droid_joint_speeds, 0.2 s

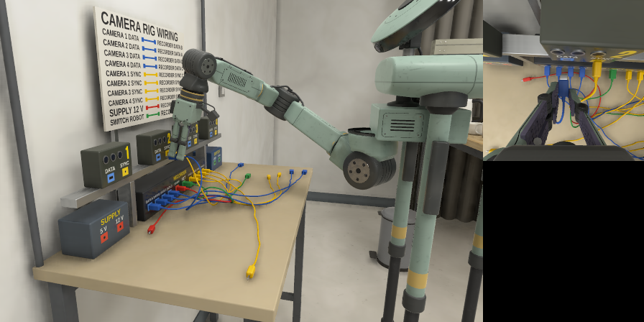R joints 36 116 -71 92 103 -98 59, 747 137 185, 27 2 -96, 4 -100 0, 17. Torso joints 580. Base. Camera 336 999 381, 25 -94 -23, -97 -26 0

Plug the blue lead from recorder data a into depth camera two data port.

[-0.06, 0.00, -0.09, -0.07, -0.05, -0.02, 0.10, 1.00, 0.000, 0.000, 0.000, 0.00]
